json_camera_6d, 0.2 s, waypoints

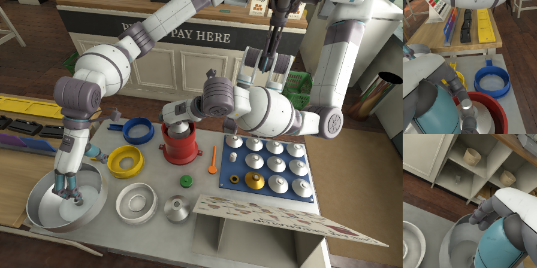R -342 130 600, -3 64 77, -34 71 -61, 107, tips 21 -6 153, 30 121 154, 6 121 155. L -86 -45 729, -6 28 96, 99 -10 9, 11, tips 24 -36 133, 26 -79 135, 8 -55 83. Camera 712, 3 -64 -77
{"right": {"position": [-0.342, 0.130, 0.600], "rotation": [0.938, 0.284, -0.197, -0.344, 0.715, -0.609], "gripper": 0.107, "thumb": [0.021, -0.006, 0.153], "index": [0.030, 0.121, 0.154], "middle": [0.006, 0.121, 0.155]}, "left": {"position": [-0.086, -0.045, 0.729], "rotation": [-0.117, -0.955, 0.271, 0.991, -0.095, 0.092], "gripper": 0.011, "thumb": [0.024, -0.036, 0.133], "index": [0.026, -0.079, 0.135], "middle": [0.008, -0.055, 0.083]}}

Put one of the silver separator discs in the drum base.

{"right": {"position": [-0.342, 0.130, 0.601], "rotation": [0.938, 0.283, -0.197, -0.344, 0.715, -0.609], "gripper": 0.107, "thumb": [0.021, -0.006, 0.153], "index": [0.030, 0.121, 0.154], "middle": [0.006, 0.121, 0.155]}, "left": {"position": [-0.086, -0.030, 0.749], "rotation": [-0.117, -0.955, 0.272, 0.991, -0.095, 0.093], "gripper": 0.000, "thumb": [0.024, -0.039, 0.132], "index": [0.026, -0.076, 0.134], "middle": [0.008, -0.055, 0.083]}}
